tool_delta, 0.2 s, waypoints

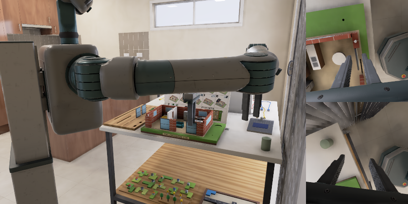R 405 300 911, 0 100 0, -84 0 -55, 66. L 194 403 1133, 0 100 0, -45 0 -89, 28. Base. Camera 478, 0 25 97, 100 2 0

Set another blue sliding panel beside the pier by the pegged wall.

R500500500500500500500 L484493463500500493500 B500500500
